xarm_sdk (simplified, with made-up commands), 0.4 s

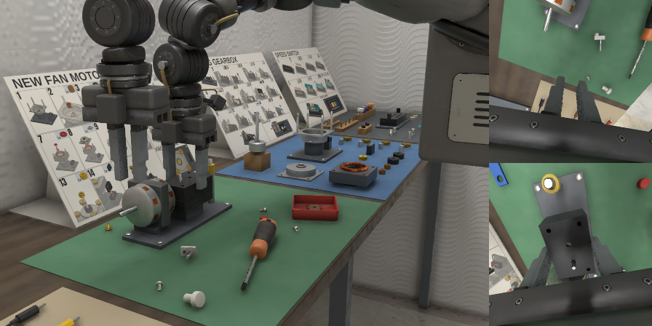R 552 23 78, 0 0 -100, -100 4 0, 57. L 509 220 150, 0 0 -100, -99 -13 0, 19. Base. Camera 57 739 345, 45 -85 -26, -89 -46 -1
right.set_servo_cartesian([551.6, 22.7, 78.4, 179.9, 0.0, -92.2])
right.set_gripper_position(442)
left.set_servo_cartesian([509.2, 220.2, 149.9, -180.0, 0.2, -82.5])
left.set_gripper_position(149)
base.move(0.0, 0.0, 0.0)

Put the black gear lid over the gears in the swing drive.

right.set_servo_cartesian([551.6, 23.4, 78.1, 179.9, -0.1, -92.2])
right.set_gripper_position(558)
